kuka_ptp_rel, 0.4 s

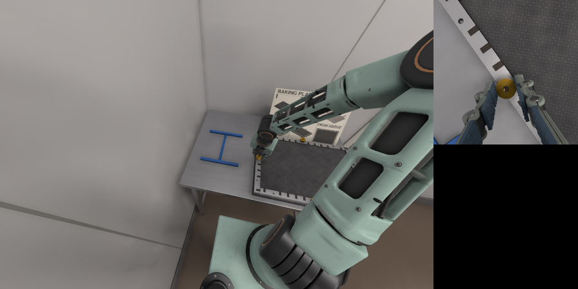R joints 35 36 49 132 -82 33 -79, 447 21 89, 26 -10 -96, -36 -93 0, 29. Torso joints 435. Base. Head 12 52. Camera -7 150 714, 60 13 -79, 21 -98 0

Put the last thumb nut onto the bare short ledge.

PTP_REL {A1 -0.60, A2 2.21, A3 0.56, A4 -3.24, A5 6.09, A6 3.81, A7 4.22}
GRIP(0.0)
